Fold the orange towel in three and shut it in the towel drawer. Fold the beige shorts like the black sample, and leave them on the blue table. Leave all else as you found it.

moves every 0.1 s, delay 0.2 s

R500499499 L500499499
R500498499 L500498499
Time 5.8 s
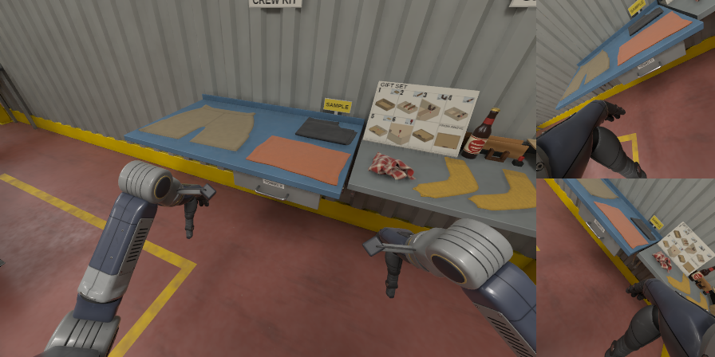C537 R563615326500600500511500599096t515488623i521606624m504606625r487607622l472604602e611606256 L451615363500600500489500401096t515512623i521394624m504394625r487393622l472396602e418617290 E506536

R500493499e500493500 L500493499e500493500
R499486499e500486500 L500486499e500486500
R499480499e500481501 L499480499e500481500
R500476499e500478503 L499476499e500478502
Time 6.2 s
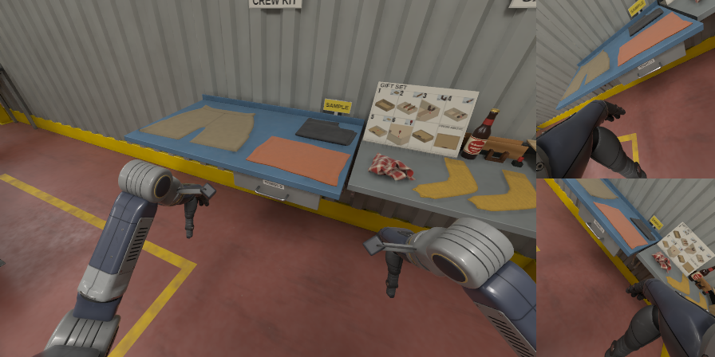C537 R563615325500600500511500599096t515488623i521606624m504606625r487607622l472604602e611605256 L451614363500600500489500401096t515512623i521394624m504394625r487393622l472396602e418617290 E506536

R500474499e500477503 L500474499e500477503
R500476499e500478502 L500476499e500477502
R500478499e500479501 L500478499e500478501
R500479499e500479500 L500479499e500479500
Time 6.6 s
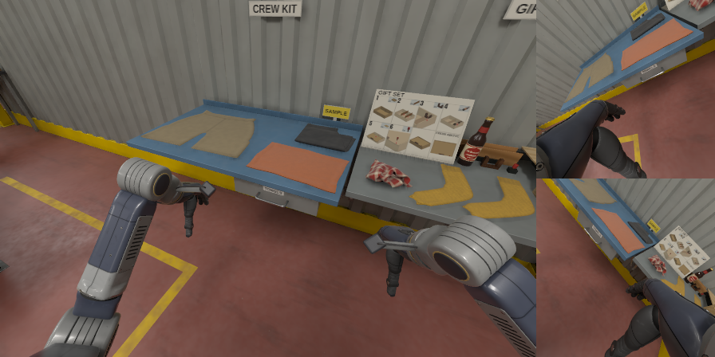C537 R563613326500600500511500599096t515488623i521606624m504606625r487607622l472604602e611606257 L451613363500600500489500401096t515512623i521394624m504394625r487393622l472396602e418617291 E506536

R500479499e500479500 L500479499e500479500
R500480499e500480500 L500479499e500480500
R500480499e500480500 L499480499e500480500
R500479499e500480501 L499479499e500480500
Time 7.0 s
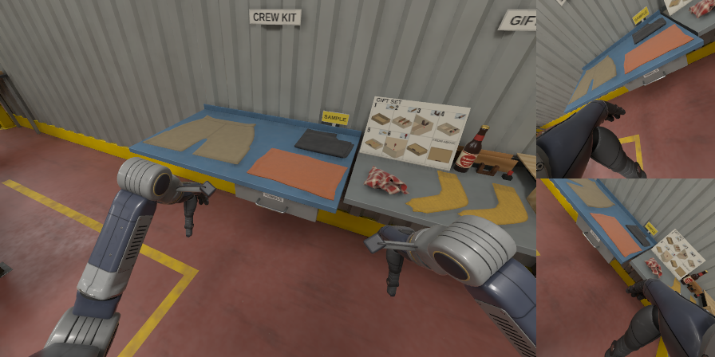C537 R563613326500600500511500599096t515488623i521606624m504606625r487607622l472604602e611606257 L451613363500600500489500401096t515512623i521394624m504394625r487393622l472396602e418617291 E506536

R500479499e500480501 L500479499e500480500
R499479499e500480501 L500479499e500480501
R499480499e500480500 L500480499e500480500
R500482499e499481498 L500482499e501481498
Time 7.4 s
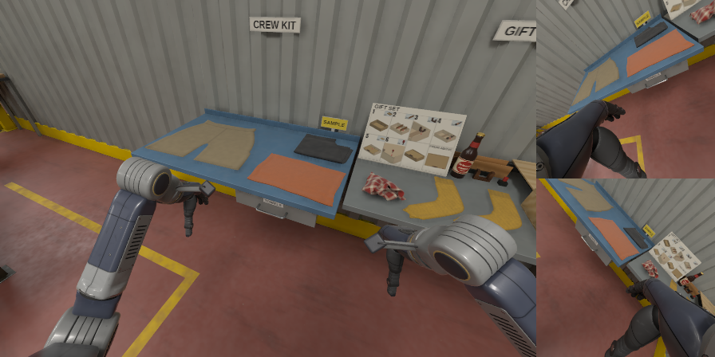C537 R563613326500600500511500599096t515488623i521606624m504606625r487607622l472604602e611606257 L451613363500600500489500401096t515512623i521394624m504394625r487393622l472396602e418617291 E506536

R500487499e499485496 L500487499e501484496
R500493499e499492497 L500493499e501492497
hold
hold
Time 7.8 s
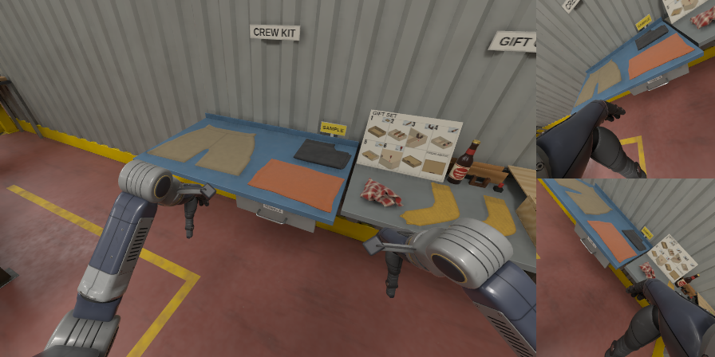C537 R563615326500600500511500599096t515488623i521606624m504606625r487607622l472604602e611606256 L451615363500600500489500401096t515512623i521394624m504394625r487393622l472396602e418618290 E506536

R500499499 L500499499
hold
hold
B502501499
B507504497
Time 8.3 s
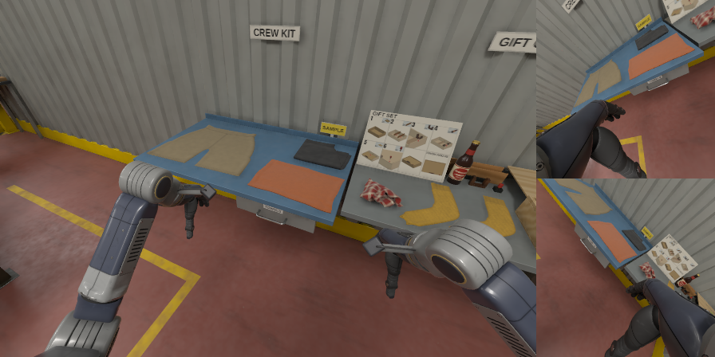C537 R563615325500600500511500599096t515488623i521606624m504606625r487607622l472604602e610606256 L451615363500600500489500401096t515512623i521394624m504394625r487393622l472396602e418617290 E506536

B514507494
B521510491
B528514489
B534517487
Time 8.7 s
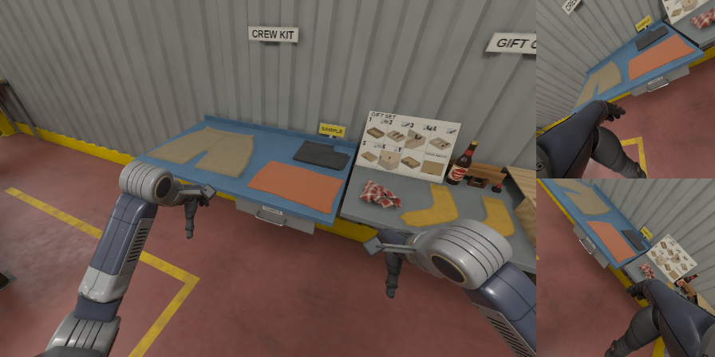C536 R563615326500600500511500599096t515488623i521606624m504606625r487607622l472604602e610606257 L451614364500600500489500401096t515512623i521394624m504394625r487393622l472396602e418617291 E506536

L498500500 B539519484
B543521482
B547523481
B551525479
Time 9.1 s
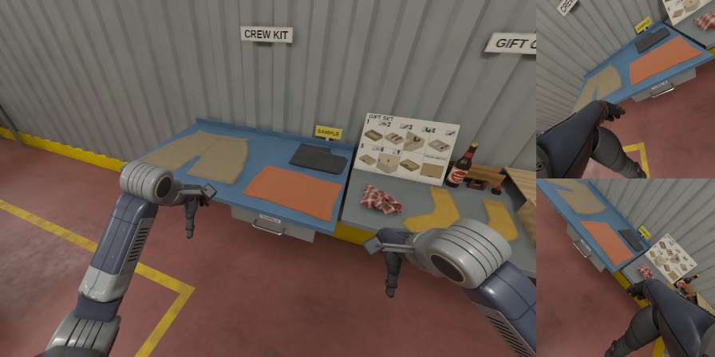C537 R563615326500600500511500599096t515488623i521606624m504606625r487607622l472604602e610606256 L451615364500600500489500401096t515512623i521394624m504394625r487393622l472396602e418617290 E506536

B555527478
B557528477
B558528476
B559528476
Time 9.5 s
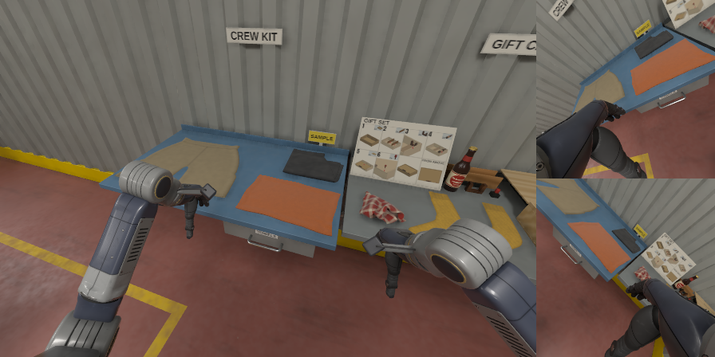C537 R563615326500600500511500599096t515488623i521606624m504606625r487607622l472604602e610606257 L451615364500600500489500401096t515512623i521394624m504394625r487393622l472396602e418617290 E506536

B558528476
B557527477
B555527477
B553526478
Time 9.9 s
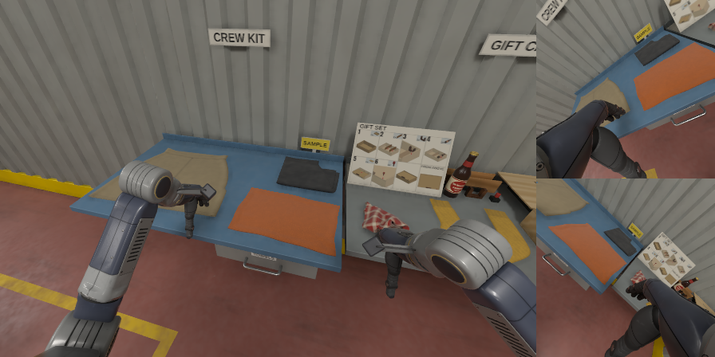C537 R563615325500600500511500599096t515488623i521606624m504606625r487607622l472604602e611606256 L451615363500600500489500401096t515512623i521394624m504394625r487393622l472396602e418617290 E506536

B549524480
B545522482
B540520483
B535517485
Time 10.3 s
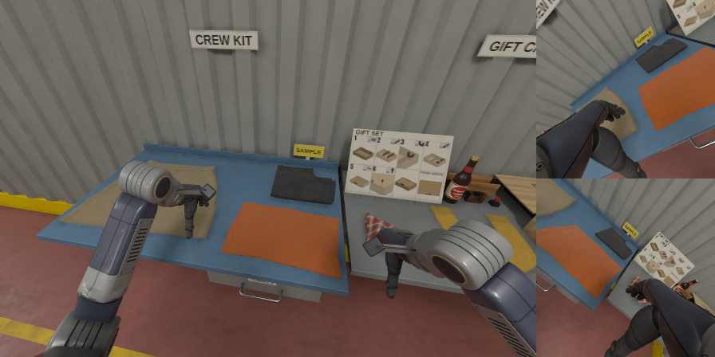C537 R563615325500600500511500599096t515488623i521606624m504606625r487607622l472604602e611606255 L451615363500600500489500401096t515512623i521394624m504394625r487393622l472396602e419617289 E506536

B530515488
B524512491
B517508493
B510505496
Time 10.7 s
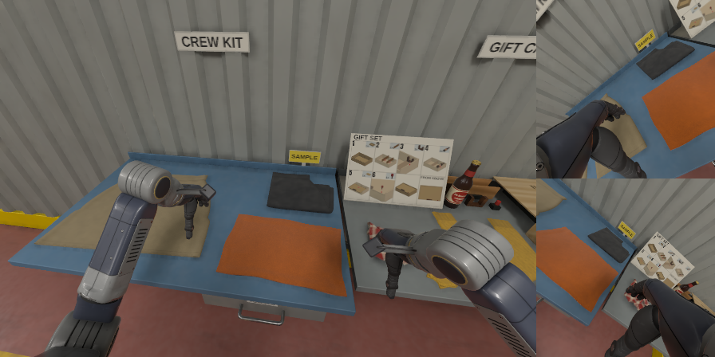C537 R563615325500600500511500599096t515488623i521606624m504606625r487607622l472604602e610606256 L451615363500600500489500401096t515512623i521394624m504394625r487393622l472396602e418617290 E506536

R501499497
hold
hold
hold
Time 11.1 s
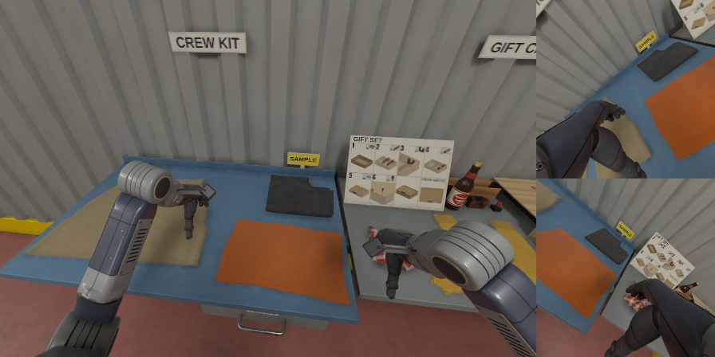C537 R563615325500600500511500599096t515488623i521606624m504606625r487607622l472604602e611606255 L451615362500600500489500401096t515512623i521394624m504394625r487393622l472396602e418617289 E506536

hold
hold
hold
hold
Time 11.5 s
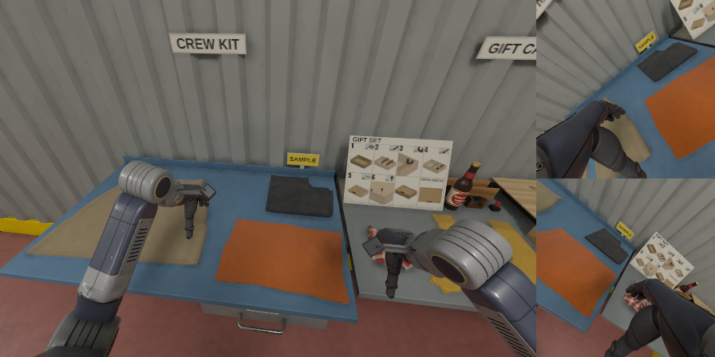C537 R563615326500600500511500599096t515488623i521606624m504606625r487607622l472604602e610606256 L451615363500600500489500401096t515512623i521394624m504394625r487393622l472396602e418617290 E506536

hold
E496510
E488532
E479555
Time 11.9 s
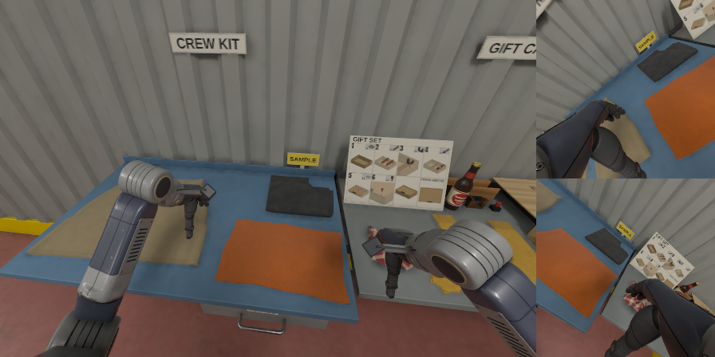C537 R563615326500600500511500599096t515488623i521606624m504606625r487607622l472604602e610606256 L451615363500600500489500401096t515512623i521394624m504394625r487393622l472396602e418617290 E506536

E476565
E481551
hold
hold
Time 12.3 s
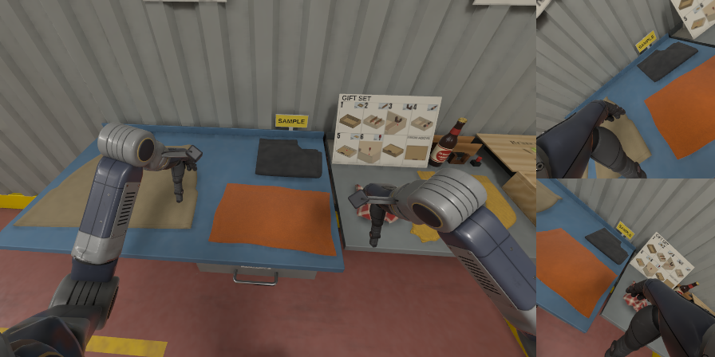C547 R556611332500600500504500600096t515488623i521606624m504606625r487607622l472604602e608602266 L442611361500600500496500400096t515512623i521394624m504394625r487393622l472396602e414614286 E502547

hold
hold
hold
hold
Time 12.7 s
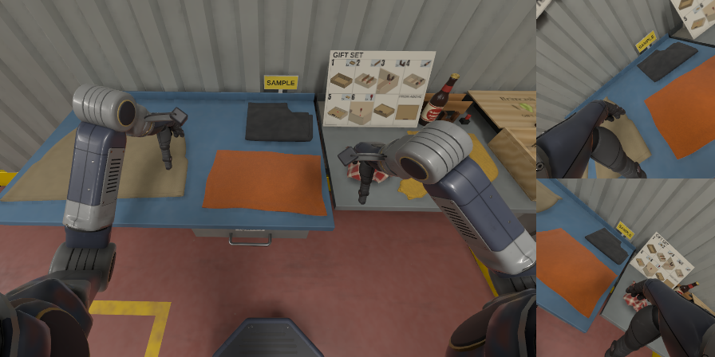C553 R552610335500600500501500600096t515488623i521606624m504606625r487607622l472604602e607600271 L437609361500600500499500400096t515512623i521394624m504394625r487393622l472396602e412612284 E500553

hold
B504500500
B512501499
B523502498
B533503498
B541504497
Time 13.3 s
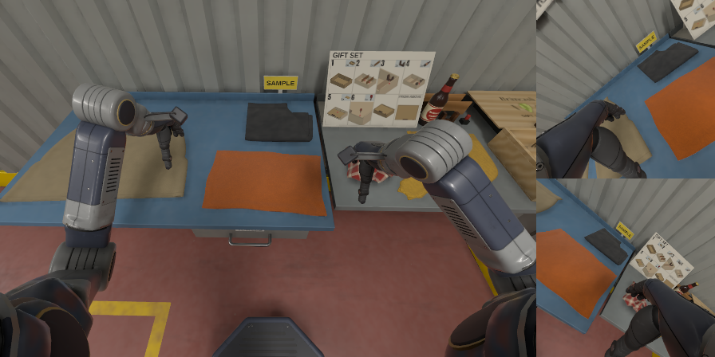C553 R552609336500600500501500600096t515488623i521606624m504606625r487607622l472604602e607601273 L437609361500600500499500400096t515512623i521394624m504394625r487393622l472396602e412612286 E500553

B547504497
B550504497
B551504497
B550504496
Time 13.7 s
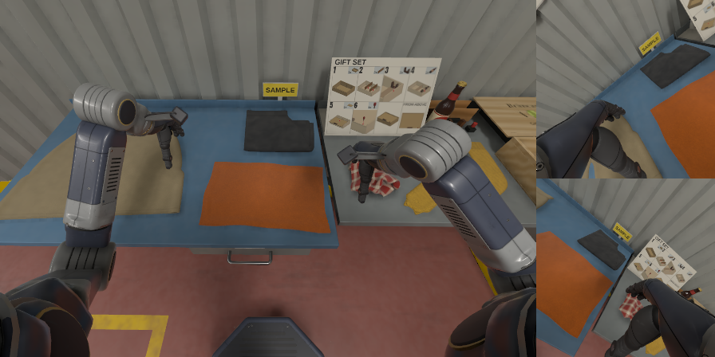C553 R552610336500600500501500600096t515488623i521606624m504606625r487607622l472604602e607600272 L437609361500600500499500400096t515512623i521394624m504394625r487393622l472396602e412612285 E500553

B546504496
B540503497
B531503498
B522502499
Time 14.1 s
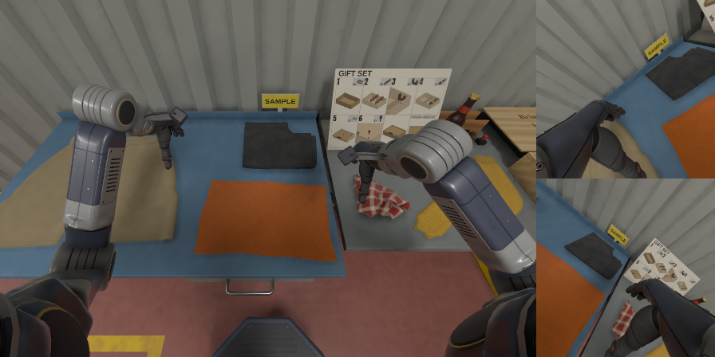C553 R552610335500600500501500600096t515488623i521606624m504606625r487607622l472604602e607600270 L437609360500600500499500400096t515512623i521394624m504394625r487393622l472396602e412612284 E500553

B511501499
hold
hold
hold
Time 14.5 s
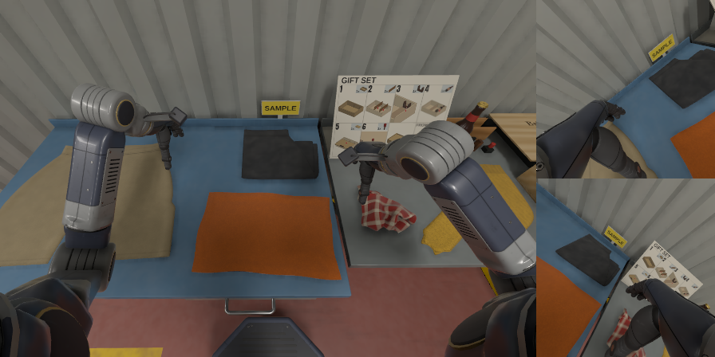C553 R553610334500600499501501600096t515488623i521606624m504606625r487607622l472604602e607600269 L437609360500600500499500400096t515512623i521394624m504394625r487393622l472396602e412612283 E500553

hold
hold
hold
hold
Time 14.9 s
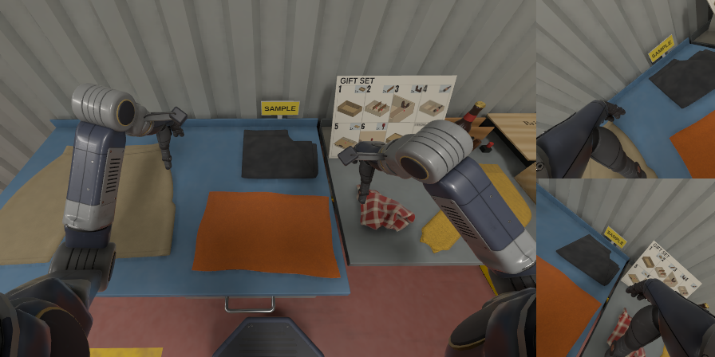C553 R552609335500600500501500600096t515488623i521606624m504606625r487607622l472604602e607600272 L437609361500600500499500400096t515512623i521394624m504394625r487393622l472396602e412612285 E500553

hold
R495499496500498500500t500505501i500496501m500495500r500495500l500497502 L501501498500502500500t500495501i500504501m500505500r500505500l500503502
R490500495500496500500t500512501i500488501m500488500r500488500l500491505 L502504499500504500500t500489501i500512501m500512500r500512500l500509505
R486500494500494500500t500511501i500487501m500488500r500488500 L502506499500505500500t500488501i500513501m500512500r500512500
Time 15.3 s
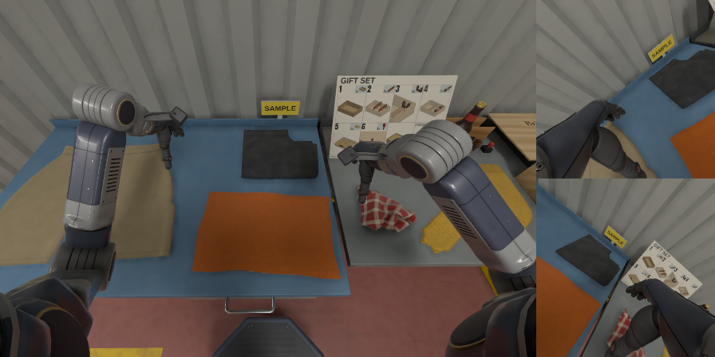C553 R552610335500600500500500600096t515488623i521606624m504606625r487607622l472604602e607600271 L437609361500600500499500400096t515512623i521394624m504394625r487393622l472396602e412612284 E500553

R483500493500493500500t500513500i500489500m500488500r500488500l501491504 L502506499500507500500t500487500i500511500m500512500r500512500l501509504
R480501491500492500500t500512500i500489500m500488500r500488500l501490503 L503507498500508500500t500488500i500511500m500512500r500512500l501510503
R478501489500491500500t500512500i500489500m500488500r500488500l501490502 L503508498500509500500t500488500i500511500m500512500r500512500l501510502
R475502488500490500500t500513500i500489500m500488500r500488500l500488501 L504510498501511500500t500487500i500511500m500512500r500512500l500512501
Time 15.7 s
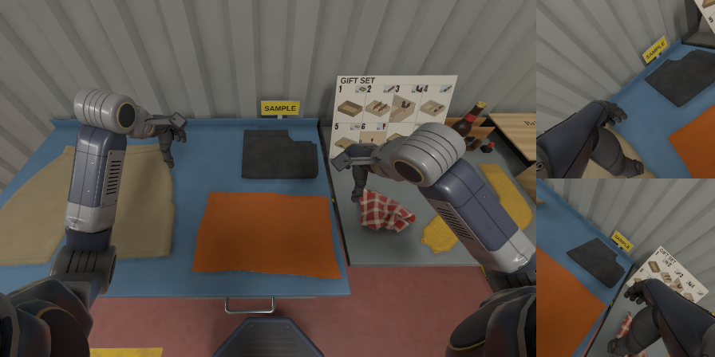C553 R547610333500600500492500600077t515501624i521592626m504593625r488593622l472595607e606601273 L438612361500600500491500400076t515499624i521408626m504407625r488407622l472405607e412613283 E500553

R473503488500489500500t500503500i500499500m500499500r500495500l500495500e494500510 L505511498501512500500t500496500i500501500m500501500r500505500l500505500
R470504487500487500500t501516498i500493499m500496499r500496500l500495500e494500510 L505512498500513500500t501484498i500507499m500504499r500505500l500505500
R469505487500486501500t500502500i500496500m500496500r500497500l500497500e492501510 L505513498500513500500t500498500i500504500m500504500r500503500l500503500
R467507487500486501500t500502500m500495500e490503511 L506514498500514499500t500499500m500505500r500503500
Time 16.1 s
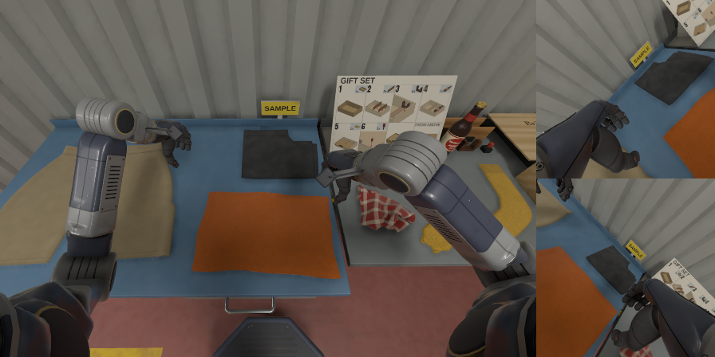C553 R536611329500600500477500597050t515515624i521580626m504580625r488579622l473581609e603601277 L440616360500600500475500403049t515485624i521420626m504420625r488421622l473419609e413615280 E500553

R465508486500485500500t500504500i500497500m500499500e488503513 L506515497500515499500t500497500i500503500m500501500
R464509486501484500500t500499500i500499500m500499500e487503513 L506515497500516500500t500501500i500501500m500501500
R463511486500484500500m500499500e486503514 L506516497500517500500
R463512486500483501500i500501500e485503513 L507516498500517500500i500499500
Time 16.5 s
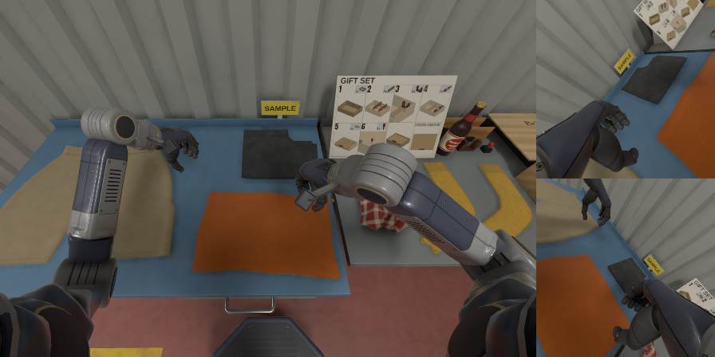C553 R521614323500600500456501590041t515520624i521575626m504576625r488576622l473578609e599602282 L442622360500600500455500411041t515480624i521425625m504424625r488424622l473422609e413617277 E500553

R463513487500483501500e484503512 L507516498500517500500
R463514487500483501500e483503512 L508516498501517500500
R463515487500483501500e482502512 L507517497501517500500
R463516488500483500500 L507517497500518500500
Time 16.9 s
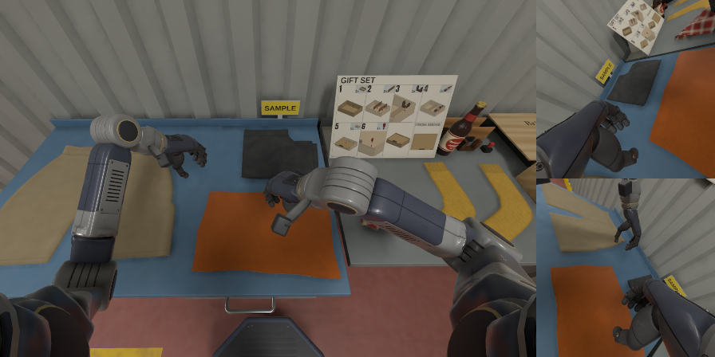C553 R505619318500600500435500576042t515519624i521575625m504576625r488576622l473578609e592603289 L445630359500600499433500425041t515481624i521425625m504424625r488424622l473422609e413617277 E500553

R464516489501483500500 L507516498500518500500
R465516490500483501500 L507516498500517500500
R466516490500484501500 L507516497500516500500
R468518491500485501500 L507515497500516500500
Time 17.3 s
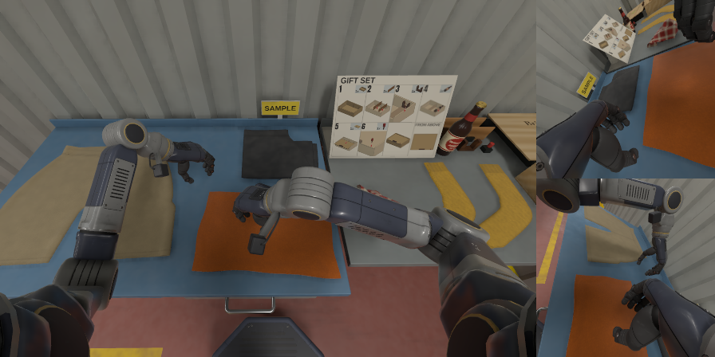C553 R489626313501600500418501557042t515519624i521575625m504576625r488576622l473578609e583603295 L449637358500600500416500446041t515481624i521425625m504424625r488424622l473422609e413616278 E500553

R470519492500486501500 L507515498500515500500
R472521493501488501500e482500507 L507514498500514500500
R474523493500489501500 L506513498500514500500
R476523495500490501500 L506512498500513500500
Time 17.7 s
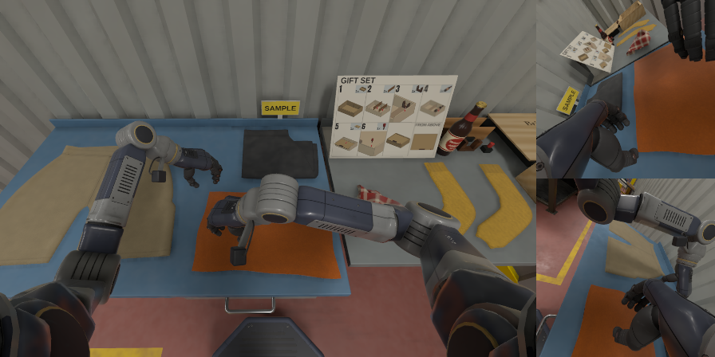C553 R474634310500600500407500536042t515519624i521575625m504576625r488576622l473578609e574604299 L451645358500600500405500468041t515481624i521425625m504424625r488424622l473422609e414615280 E500553

R478522495500490501500 L506511498500512500500
R481521495500491500500 L505510498500511500500
R483520496501492500500 L504509498500510500500
R485517497501493501500 L504507498500509500500
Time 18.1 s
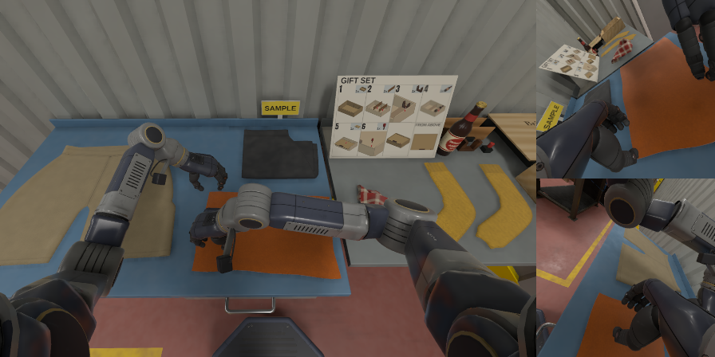C553 R463645307500600500402500520042t515519624i521575625m504576625r488576622l473578609e566605301 L454650357500600500401500488041t515481624i521425625m504424625r488424622l473422609e415613284 E500553

R488515497500494501500 L504506498501507500500
R490512497500495501500 L504505498501505500500
R492509498500497500500 L503504498500504500500
R496504499500498500500 L501501499500503500500
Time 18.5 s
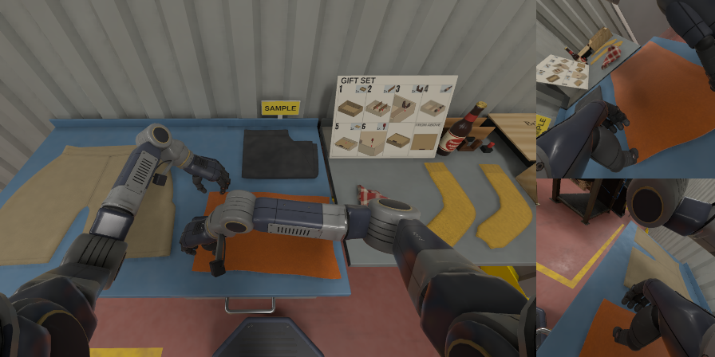C553 R456653306500600500400500509042t515519624i521575625m504576625r488576622l473578609e560605301 L455654357500600500400500501041t515481624i521425625m504424625r488424622l473422609e416612286 E500553

hold
hold
hold
hold
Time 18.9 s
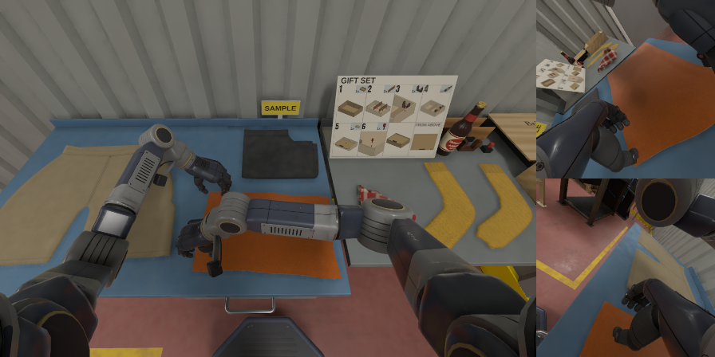C553 R454655306500600500400500505042t515519624i521575625m504576625r488576622l473578609e557605302 L456655357500600500400500506041t515481624i521425625m504424625r488424622l473422609e417612287 E500553

R501500498 L501500499
R501501498 L501501499
R501503499 L501502499
R501505499e501499501 L501504499
R501507499 L502507498
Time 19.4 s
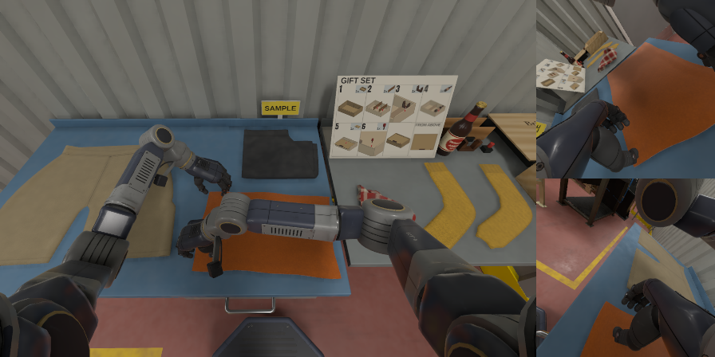C553 R454656306500600500400500505042t515519624i521575625m504576625r488576622l473578609e557605302 L456656357500600500400500505041t515481624i521425625m504424625r488424622l473422609e417612287 E500553

R501508499 L502509498
R501509499 L501509499
R502510499 L501509499
R502511499 L502510499e500498501
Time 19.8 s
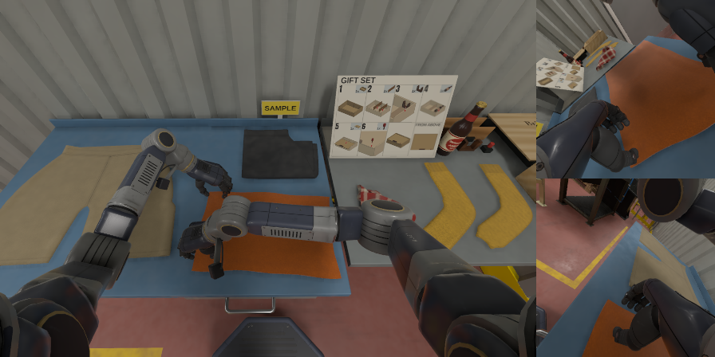C553 R454660306500600500400500505042t515519624i521575625m504576625r488576622l473578609e557606301 L456660357500600500400500505041t515481624i521425625m504424625r488424622l473422609e418613287 E500553

R501510499 L502510498
R501509499 L501509498
R501508499 L501508499
R501505499 L501505499
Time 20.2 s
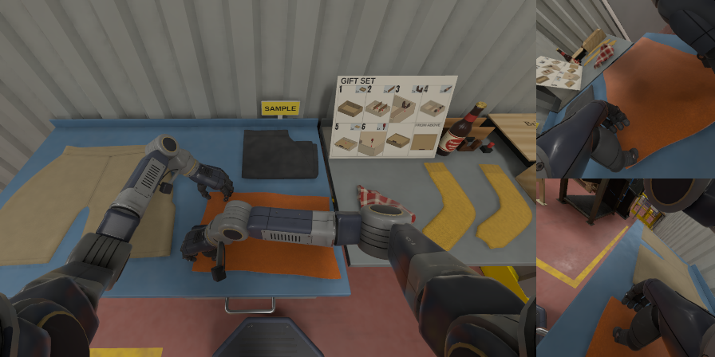C553 R454664306500600500400500505042t515519624i521575625m504576625r488576622l473578609e557608300 L456664357500600500400500505041t515481624i521425625m504424625r488424622l473422609e418613287 E500553

R501503499 L501502499
hold
hold
hold
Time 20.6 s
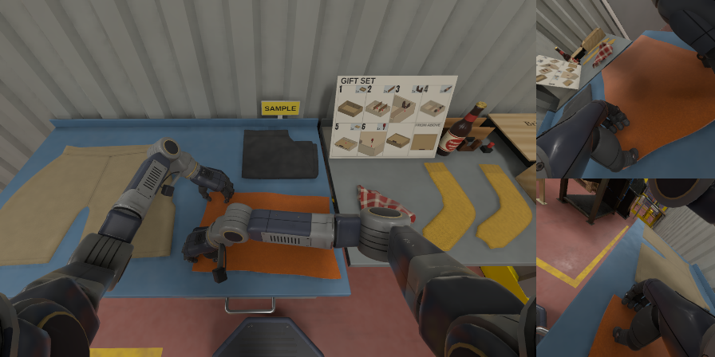C553 R454667306500600500400500505042t515519624i521575625m504576625r488576622l473578609e557609299 L457666357500600500400500506041t515481624i521425625m504424625r488424622l473422609e418613287 E500553

L500500499
R501499499
hold
R502499498
hold
R501499499
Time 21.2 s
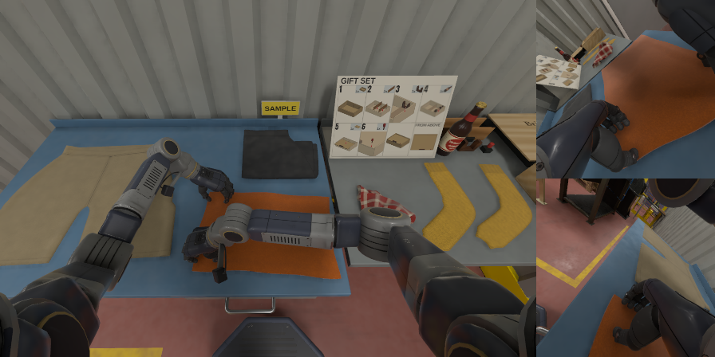C553 R454666306500600500400500505042t515519624i521575625m504576625r488576622l473578609e558609299 L456667357500600500400500505041t515481624i521425625m504424625r488424622l473422609e418613287 E500553

hold
L501499499
R501501499 L501500499
R501502499 L502501499
R501503499 L502502499
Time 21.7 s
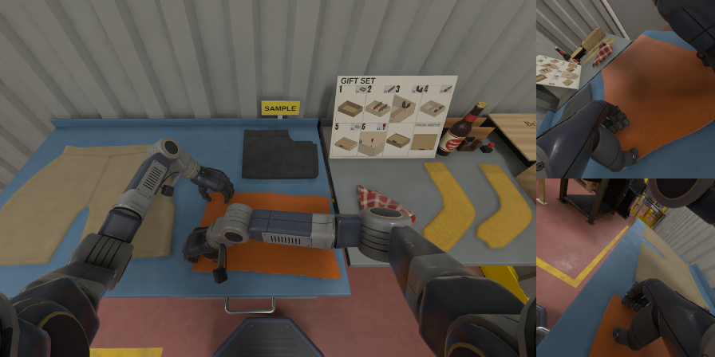C553 R454666306500600500400500505042t515519624i521575625m504576625r488576622l473578609e558609299 L457667357500600500400500505041t515481624i521425625m504424625r488424622l473422609e418613287 E500553

R501503499 L501503499
Lt500501500
hold
Rt500499500
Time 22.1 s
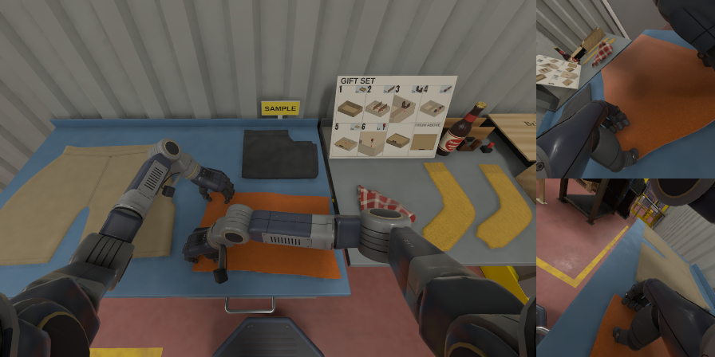C553 R454667306500600500400500505042t515519624i521575625m504575625r488576622l473578609e558609299 L457667357500600500400500505041t515481624i521425625m504425625r488424622l473422609e419613287 E500553

hold
Rt500503500i500496500m500496500r500496500l500496500 Lt500497500i500504500m500504500r500504500l500504500
Rt500504500i500495500r500495500 Lt500496500r500505500
Rm500496500r500495500l500496500 Li500505500m500504500r500505500l500504500
Rt500504500i500495500m500496500r500495500l500495500 Lt500496500i500505500m500504500r500505500l500505500
Rt500504500i500495500m500496500r500495500 Lt500496500i500505500m500504500r500505500
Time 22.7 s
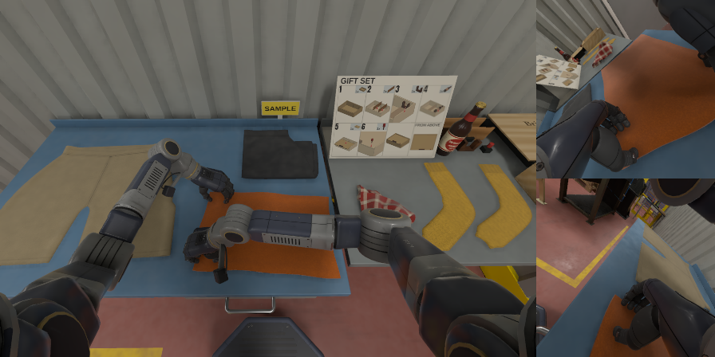C553 R454667306500600500400500505037t515521624i521572625m504572625r488572622l473575609e557609299 L457667357500600500400500505037t515480624i521428625m504428625r488428622l473425609e419613287 E500553

Ri500495500m500496500r500495500l500495500 Li500505500m500504500r500505500l500505500
Rt500504500i500495500m500496500r500495500l500495500 Lt500496500i500505500m500504500r500505500l500505500
Rt500504500i500495500m500496500r500495500l500495500 Lt500496500i500505500m500504500r500505500l500505500
Rt500504500i500495500m500496500r500495500l500495500 Lt500496500i500505500m500504500r500505500l500505500
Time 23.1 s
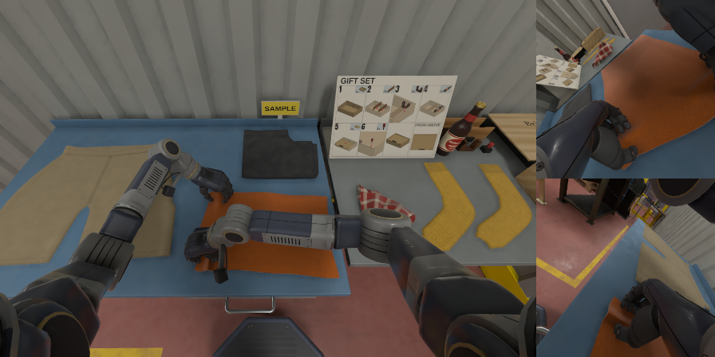C553 R454667306500600500400500505029t515524624i521567625m504568625r488566622l472569609e557609299 L457667357500600500400500505029t515477624i521433625m504432625r488434622l472431609e419613287 E500553

Rt500505500i500495500m500496501r500495500l500495500 Lt499496500i500506500m500504500r500505500l500505500
Rt500505500i500495500m500496501r500495500l500495500 Lt499495500i500506500m500504500r500505500l500505500
Rt500505500i500494500m500495500r500494500l500495500 Lt500495500i500506499m500504500r500505500l500505500
Rt500505500i500494500m500495500r500494500l500494500 Lt500495500i500507499m500504500r500505500l500505500
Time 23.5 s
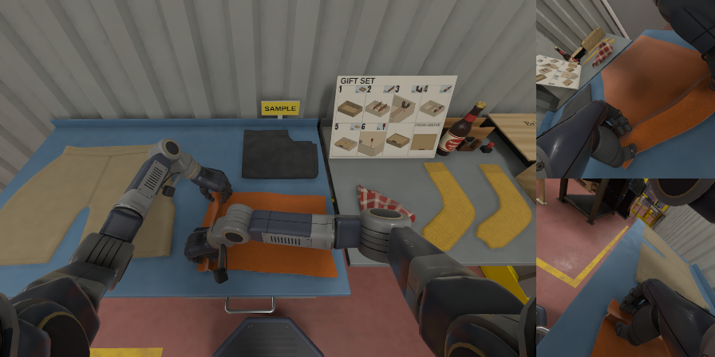C553 R454667306500600500400500505020t515528624i521561626m504563625r488560622l472563609e557609299 L457667357500600500400500505020t515473624i521438626m504437625r488440622l472437609e419613287 E500553

Rt500505500i500494500m500495500r500494500l500494500 Lt500494500i500507500m500504501r500505500l500506500
Rt500506500i500493500m500495500r500494500l500494500 Lt500493500i500506500m500505500r500505500l500506500
Rt500507500i500493499m500495500r500494500l500494500 L500502498t500498499i500502499m500505500r500506500l500506500
Rt501508500i500492498m500494500r500495500l501494500 Lm500506500r500506500l501506500
